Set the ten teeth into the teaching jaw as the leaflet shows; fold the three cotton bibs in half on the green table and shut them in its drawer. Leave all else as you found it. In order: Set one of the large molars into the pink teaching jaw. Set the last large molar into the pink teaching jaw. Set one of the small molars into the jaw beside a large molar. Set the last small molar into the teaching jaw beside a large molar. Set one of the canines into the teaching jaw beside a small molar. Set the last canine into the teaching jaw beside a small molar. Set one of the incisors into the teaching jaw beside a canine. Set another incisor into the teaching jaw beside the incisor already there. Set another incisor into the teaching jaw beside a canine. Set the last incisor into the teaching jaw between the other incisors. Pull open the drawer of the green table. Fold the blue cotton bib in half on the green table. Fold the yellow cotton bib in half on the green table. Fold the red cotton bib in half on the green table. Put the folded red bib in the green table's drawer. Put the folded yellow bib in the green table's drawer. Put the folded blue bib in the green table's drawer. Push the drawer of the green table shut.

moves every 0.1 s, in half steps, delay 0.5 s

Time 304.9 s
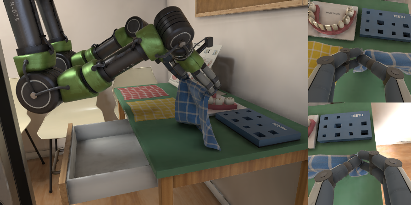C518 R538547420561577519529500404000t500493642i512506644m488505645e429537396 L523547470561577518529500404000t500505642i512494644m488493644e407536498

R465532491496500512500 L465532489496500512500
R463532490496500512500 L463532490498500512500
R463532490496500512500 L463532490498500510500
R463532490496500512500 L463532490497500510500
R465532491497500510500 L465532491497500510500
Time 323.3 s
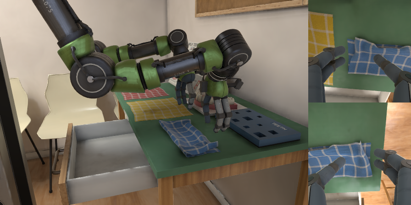C518 R541573421500600501529501404050t500466646i512533646m488533647e461529398 L527573471500600501529501404050t500534646i512467647m488467647e435526497

R489498587t500499500i500499500m500500501 L489500597t500503501i500499501m500499501
R489500587m500501500 L489500597i500498501m500498501
R489500587m500501500 L489502597
R489502587498500500500 L488504595
R487504585 L490506596
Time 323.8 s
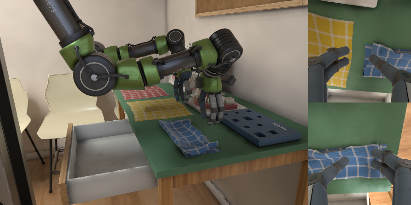C518 R540573434500600499529499404039t500472645i512528646m488528646e460529402 L525573486500600500529500404036t500526644i512473646m488473646e434527501

R487508585 L488506595
R489508585 L490508596
R489512585 L488512595
R489514585 L490514596502500500500
R489516583 L488516595
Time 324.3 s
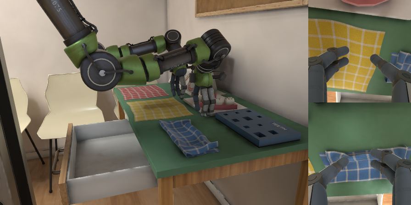C518 R538574453500600498529499404040t500471645i512528646m488528646e461528409 L523574507500600500529500404039t500529645i512472647m488472647e433527509

R487518583 L488518593
R487518583 L488520593
R487518583 L488518591
R489516573 L490516581
R491514561 L489512569
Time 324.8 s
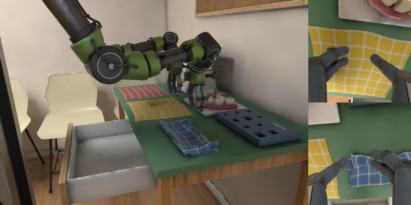C518 R536576471500600498529498404040t500471645i512528646m488528646e464525417 L521576527500600500529500404040t500529645i512472647m488472647e434526516

R493510545 L492510551
R493506533 L494506538
R495502517 L497502522
hold
hold
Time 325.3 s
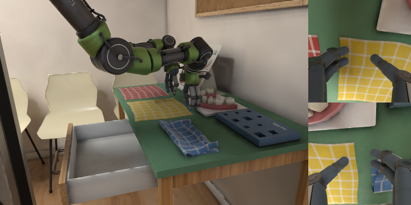C518 R533581490499600498529498404040t500471645i512528646m488528646e467521425 L519581549499600500529501404040t500529645i512472647m488472647e437522525

hold
hold
hold
L499498496
L499496494
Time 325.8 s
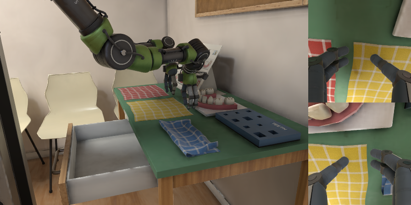C518 R533582496500600498529498404040t500471645i512528646m488528646e468518430 L518582556499600501529501404040t500529645i512472647m488472647e438520529

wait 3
R500502498500500498500 L498502498
R501506496 L498508498
R501514496 L500514500
R501518496 L500516500
R500520498 L500518500
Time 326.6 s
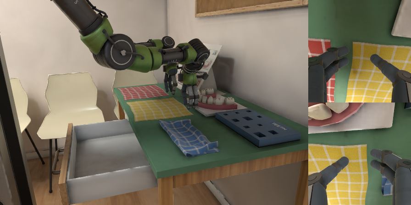C518 R533582496500600498529498404040t500471645i512528646m488528646e468518429 L518582555499600501529501404040t500529645i512472647m488472647e438520529

R500518498 L498520498
R500516498 L498516498
R498512498 L498512498
R498506498502500498500
hold
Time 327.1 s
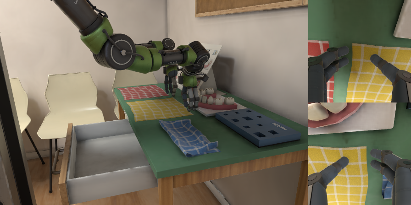C518 R533585496500600498529498404040t500471645i512528646m488528646e468518429 L518585555499600501529501404040t500529645i512472647m488472647e438520529

hold
L498498498
hold
hold
R498502498 L498500498
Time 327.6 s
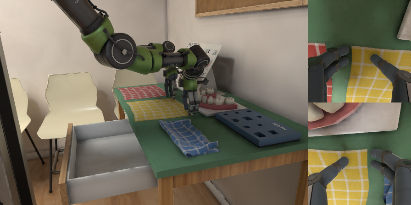C518 R533588496501600499529499404040t500471645i512528646m488528646e469518430 L519588555499600501529501404040t500529645i512472647m488472647e439519529

R498504498 L498504498
R498506498 L498506498
R498508498 L498508498
R498508498 L498508498
R498508498 L498506500
L498506500
hold
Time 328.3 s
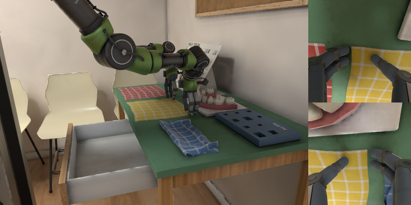C518 R533589496501600499529499404040t500471645i512528646m488528646e468518429 L518589555499600501529501404040t500529645i512472647m488472647e439519529

hold
R498504500t500502500i500498500m500498500 L498506498i500501500m500501500
Rt500503500i500497500m500497500 L499506496t500496499i500504499m500504499
R498504502 L499506494t500498501i500504500m500504500
R498504502t500503500i500497500m500497500 L499504494t500497499i500503499m500503499
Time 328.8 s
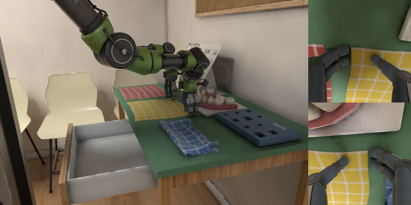C518 R533590496501600500529499404039t500471645i512528646m488528646e469518430 L518590555500600501529501404040t500529645i512472647m488472647e439519530

R498504502t500510497i500492498m500492498 L499504494t500490498i500507498m500507498
R498504502t500503500i500496500m500496500 L499506494t500496500i500504500m500504500
R498504502t500503501i500497500m500497500 L499504494t500501501
Rt500496502i500498501m500498501 L499504496t500498500
R496504501t500504499i500495499m500495499 Lt500489497i500508498m500508498
R496504501t500513496i500488497m500488497 L499504494t500481493i500515495m500515495
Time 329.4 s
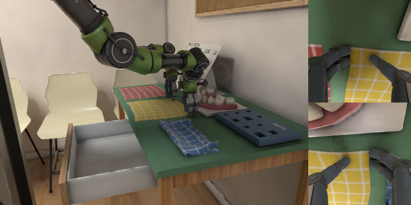C518 R533590497501600500529499404033t500474645i512524646m488524646e469517430 L519590555500600500529500404033t500526645i512476646m488476646e439519530

R495504503t500520492i500484494m500484494 L499504494t500480492i500515494m500516494
R498504502t500518493i500486495m500486495 L499502494t500485495i500512496m500513496
R498500502t500513495i500489496m500489496 L499498494i500508498m500509498
R496498499i500492498m500493498 L499498494t500492498
R496498499t500510497i500492498 Lt500491497i500507498m500508497
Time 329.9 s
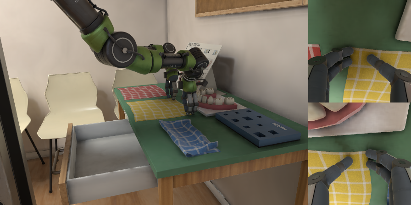C518 R533590498501600500529499404023t500479644i512519646m488519646e469517431 L519590554500600500529500404025t500522644i512480646m488479646e439519529

R498500500t500511496m500493498 L499500494t500491497i500508498m500509497
R498500502i500492497m500492498 L501500494t500491496i500509497
R498500502t500512495i500491496m500491497 Lt500490496m500509497
R498500502 L499502494i500510497
R498500502i500490496m500491496 L499502492m500509497
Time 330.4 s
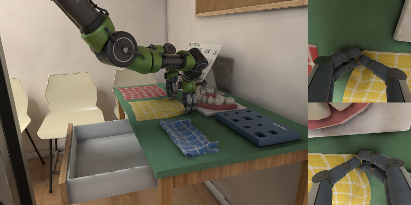C518 R533591499501600499529499404000t500492640i512507642m488505642e469517431 L519591553500600501529501404000t500507640i512493642m488493643e439520528

Rm500490496 Lt500490495i500510496m500510496
Rt500512494 Lt500489495i500511496
L499502496
hold
hold
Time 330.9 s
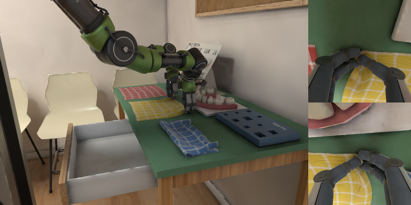C518 R532591500501600499529499404000t500493641i512506643m488506643e469516432 L520591552500600501529501404000t500506640i512493643m488494644e439519528

Lm500511495
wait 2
R498494500500500498500 L497496495501500496500
R496486499503500494500 L495488495503500494500
R494474497504500488500 L493478495504500488500i500511495
R493462495506500485500i500490496 L491466495504500484500t500488494i500511495
R491452495507498479500 L488454496505500479500
R490446497510498477500 L486446496506500477500
R490442497510500475500t500513494 L486442496508500475500
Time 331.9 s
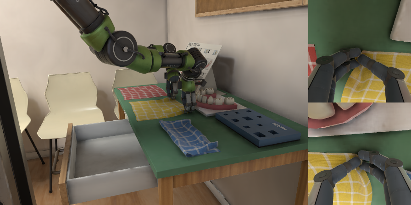C518 R532590500502600499529499404000t500493641i512506644m488505644e469516432 L520590551501600501530501404000t500505641i512494644m488494644e439520528

R492440497508500475500m500490495 L489442494508500473500
R493438495508500473500i500490495 L489440494508502473500
R494438497508500473500i500489495m500489495 L489440494508502473500
R494438497508500473500 L491438495508500473500
R496440497508500475500 L491440495508500473500
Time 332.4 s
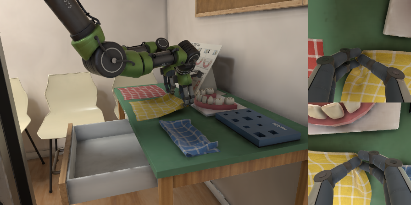C518 R531581500515599505530500405000t500493641i512505644m488505644e461523427 L518582551515599505530500405000t500505641i512494644m488494644e430526523

R496440497508500475500 L492438497508500475500
R498440498508500475500 L494440497508500475500
R500438500508500475500 L496440499508500477500
R502440498508500477500 L500440498506500477500
R506440501507500479500 L502438498505500479500
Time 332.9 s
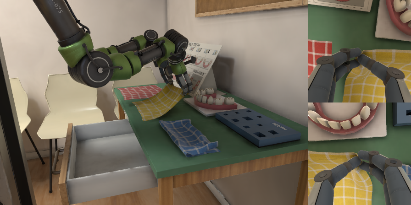C518 R530568500535593511530500404000t500493642i512505644m488505644e452529421 L516568550535593511529501404000t500505641i512494644m488494644e419531518

R508442499505500481500 L506438499505500481500
R510442502505500483500 L508440501507500483500
R512442502504500484500 L510440502507500483500
R514440504504500484500 L512442504506500485500
R516442504504500484500 L514442504504500484500
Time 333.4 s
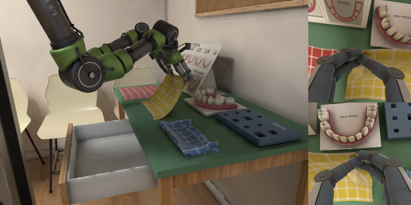C518 R531554500551584516530500405000t500493642i512505644m488505644e446531418 L516555550551584516529500404000t500505641i512494644m488494644e412534515

R514448502504500486500 L512446504504500486500
R512456502504500488500 L510454502504500488500
R508464501503500492500 L508464499503500490500
R506474501503500494500 L506474499
R502484498 L502484498501500496500
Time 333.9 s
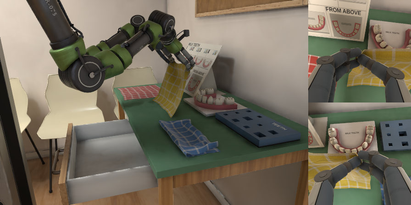C518 R534541501562576519530500405000t500493642i512505644m488505644e446531418 L519542551562576519529501404000t500505641i512494644m488494644e412534515

hold
hold
hold
hold
hold
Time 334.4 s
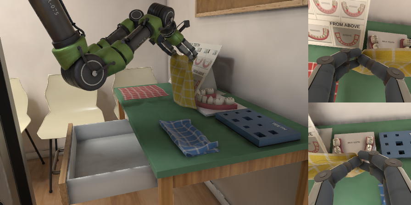C518 R537533502567572521530500405000t500493642i512505644m488505644e448531420 L521534552567571521529500404000t500505641i512494644m488494644e413534516

hold
hold
hold
hold
hold
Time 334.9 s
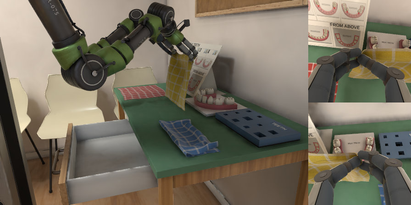C518 R537533502567571521530500405000t500493642i512505644m488505644e448531420 L521533552568571521529500404000t500505641i512494644m488494644e413533516

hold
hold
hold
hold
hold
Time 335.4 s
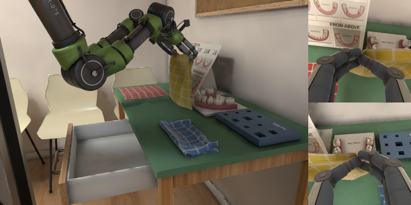C518 R537533502567571521530500405000t500493642i512505644m488505644e448531420 L521533552567571521529500404000t500505641i512494644m488494644e413533516

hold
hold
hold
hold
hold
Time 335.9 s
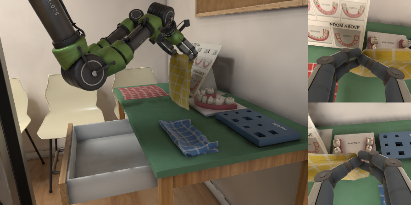C518 R537533502567571521530500405000t500493642i512505644m488505644e448531420 L521533552567571521529500404000t500505641i512494644m488494644e413533516

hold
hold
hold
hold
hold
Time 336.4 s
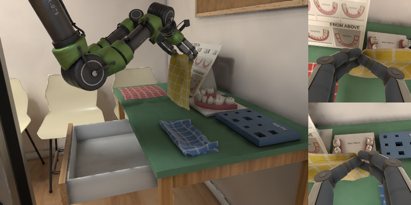C518 R537533502567571521530500405000t500493642i512505644m488505644e448531420 L521533552567571521529500404000t500505641i512494644m488494644e413533516

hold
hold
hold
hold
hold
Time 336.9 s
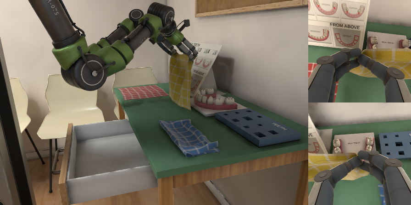C518 R537533502567571521530500405000t500493642i512505644m488505644e448531420 L521533552567571521529500404000t500505641i512494644m488494644e413533516

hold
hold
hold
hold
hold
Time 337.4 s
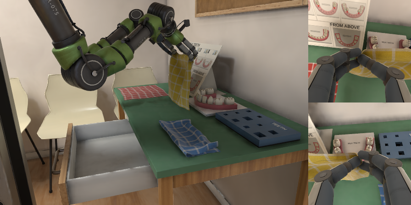C518 R537533502567571521530500405000t500493642i512505644m488505644e448531420 L521533552567571521529500404000t500505641i512494644m488494644e413533516

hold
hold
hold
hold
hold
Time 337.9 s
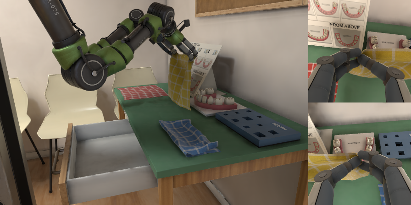C518 R537533502567571521530500405000t500493642i512505644m488505644e448531420 L521533552567571521529500404000t500505641i512494644m488494644e413533516

R494500497 L494500497
R488502496 L488502496
R479504493 L479504493500500502500
R473506490500500502500 L473506490
R466510487 L465510489500500502500
R462514486 L462514486499500504500
R458516485499502504500 L458514485
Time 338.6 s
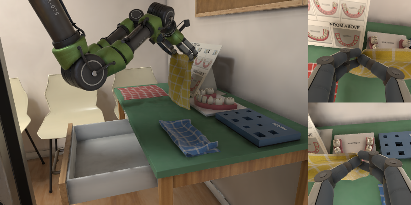C518 R537533502567571521530500405000t500493642i512505644m488505644e448531420 L521533552567571521529500404000t500505641i512494644m488494644e413533516

R458514485 L458514485499500504500
R456514485497500504500 L456514485
R456516485 L456514485499500504500
R456516485499500504500 L456514485497500504500
R458516484 L457514487497500504500
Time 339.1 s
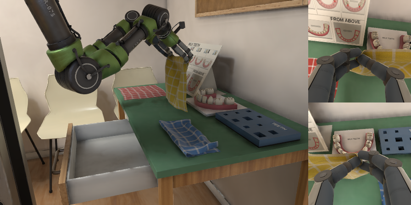C518 R531535500566572521530500405000t500493642i512505644m488505644e443533417 L515535550567572521529500404000t500505641i512494644m488494644e409535514

R458516485499500504500 L458516485497500504500
R458516485497500504500 L458516485499500504500
R458516485497500504500 L458518485499500506500
R458518485499500506500 L457518487499500506500
R458520485499500506500 L459520488499500506500
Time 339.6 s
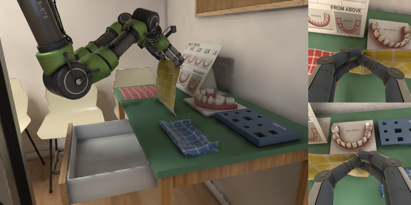C518 R522539497565574520530500404000t500493642i512505644m488505644e437535412 L506539547565574520529500404000t500505641i512494644m488494644e401536509

R460522486499500508500 L460520486499500508500
R462524486497500508500 L462524486497500508500
R463526488497500508500 L464524486497500508500
R463528488497500508500 L465526489497500508500
R463530488497500510500 L465528489498500510500
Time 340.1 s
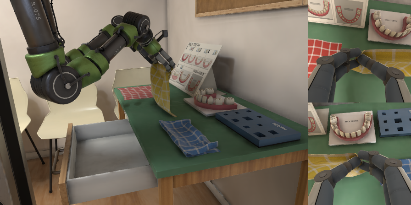C518 R512542494562576519529500404000t500493642i512505644m488505644e432536407 L497543544562576519529500404000t500505641i512494644m488494644e394537504

R465530489497500510500 L465530489498500510500
R467530489498500510500 L467532489497500510500
R467532489498500510500 L467532489497500510500
R469532489498500510500 L467532489496500512500
R469532489496500512500 L467532489498500512500
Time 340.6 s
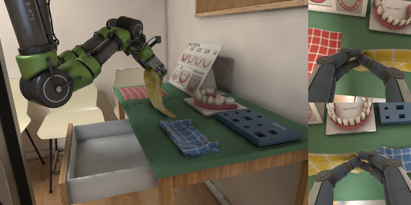C518 R504548491558580518529500404000t500493642i512505644m488505644e427537402 L488548542558580518529500404000t500505641i512494644m488494644e388537500

R469532489496500512500 L469532491496500512500
R469532489497500510500 L469532491497500510500
R469532489497500510500 L469532489497500510500
R471530490497500510500 L471528490498500510500
R475524492499500508500 L475522492499500508500
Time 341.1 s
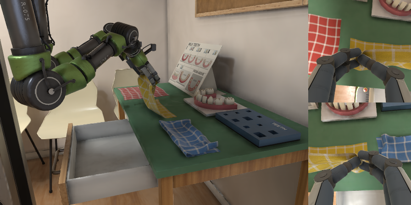C518 R497555489552584516529500404000t500493642i512505644m488505644e424537398 L481556539552584516529500404000t500505641i512494644m488494644e384537496

R481518493499500506500 L481518493499500506500
R484514496499500504500 L486514496499500504500
L492508497
hold
hold
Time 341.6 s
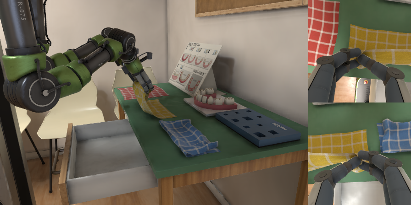C518 R490563487545588514529500404000t500493642i512505644m488505644e422537395 L474563537545588514529500404000t500505641i512494644m488494644e380536493

hold
R500502498500500502500 L498502500500500502500
R500508498497500504500 L500506500497500504500
R502514500497500508500 L502514502497500508500
R504520503496500512500 L506518503496500512500
